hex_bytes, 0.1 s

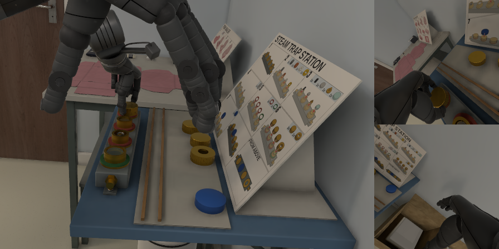R -37 104 260, 0 100 0, 99 0 12, 96, tips 15 -12 123, 21 106 124, 4 106 125, -13 107 122, -28 104 102. L -113 324 798, 0 100 0, -26 0 -96, 26, tips 15 -20 124, 15 -78 125, 7 -44 74, -10 -40 66, -21 -39 59. Base. Camera 386, 5 41 91, 99 -11 0

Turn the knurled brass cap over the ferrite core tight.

8008008008008008000008008008008008008008008008008008008008008008007F48058057F5802A7CE7C8107AC7DF80E8517E6800800800800800800800800800800800800
